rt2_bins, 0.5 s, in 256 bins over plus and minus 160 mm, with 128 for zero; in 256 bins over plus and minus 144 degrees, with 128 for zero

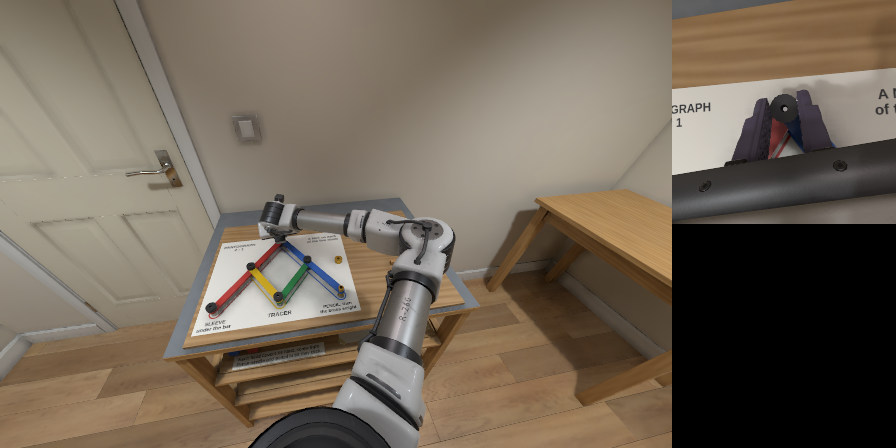R 871 82 859, 61 8 -79, 13 -99 0, 25. Base. Camera 255 -14 1374, 78 -13 -62, -16 -99 0

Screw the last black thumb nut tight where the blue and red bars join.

0 128 128 128 128 129 128 172 128 128 128
